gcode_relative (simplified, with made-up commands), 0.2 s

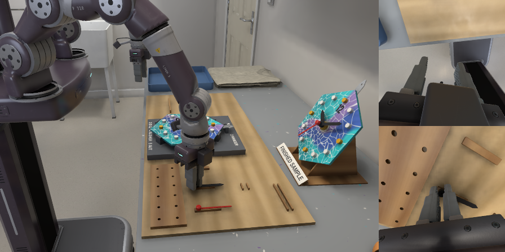R 464 -348 30, 0 1 -100, 79 61 0, 12. L 314 251 130, 0 0 -100, -29 -96 0, 51. Base. Camera 379 -992 530, 10 88 -46, 99 -11 0

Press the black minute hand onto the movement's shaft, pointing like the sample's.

T1 G91 G1 X-0.2 Y0.2 Z7.8 A0.0 B0.0 C0.0 S0.0
